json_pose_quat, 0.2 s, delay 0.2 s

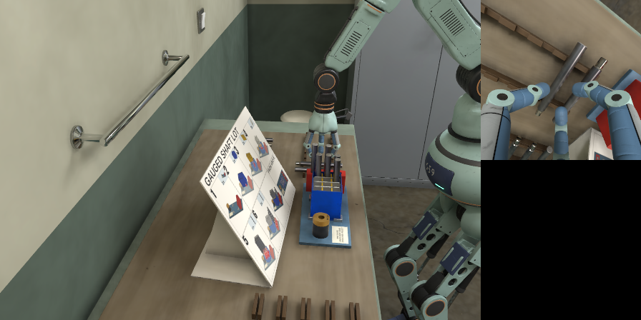R 408 -110 77, 0 0 -100, 33 95 0, 34, tips 0 -25 146, 21 13 146, -21 13 147. Base. Camera 873 1107 750, -15 -87 -47, -98 18 -3
{"arm": {"position": [0.408, -0.110, 0.077], "rotation": [0.001, 0.165, 0.986, -0.002], "gripper": 0.034, "thumb": [0.000, -0.025, 0.146], "index": [0.021, 0.013, 0.146], "middle": [-0.021, 0.013, 0.147]}, "base": [0.000, 0.000, 0.000]}

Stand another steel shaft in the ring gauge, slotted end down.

{"arm": {"position": [0.409, -0.109, 0.050]}}
